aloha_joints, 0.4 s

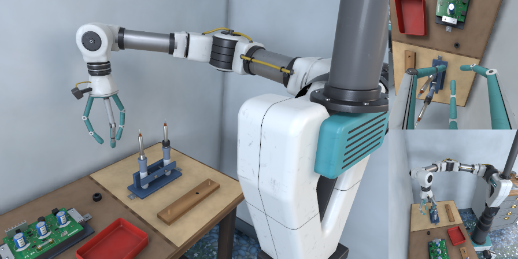R joints 99 5 -85 64 -88 97 -114, 588 110 182, -1 0 -100, 99 -13 0, 42, tips 0 -27 200, 24 14 200, -24 14 200. Torso joints 295. Base. Camera -129 336 564, 72 -54 -44, -60 -80 1
[1.728, 0.094, -1.491, 1.109, -1.543, 1.686, -1.993, 0.24, 0.000, -0.027, 0.200, 0.024, 0.014, 0.200, -0.024, 0.014, 0.200, 0.295, 0.000, 0.000, 0.000]

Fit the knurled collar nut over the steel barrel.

[1.627, -0.031, -1.548, 1.023, -1.613, 1.569, -2.304, 0.24, 0.000, -0.027, 0.200, 0.024, 0.014, 0.200, -0.024, 0.014, 0.200, 0.295, 0.000, 0.000, 0.000]
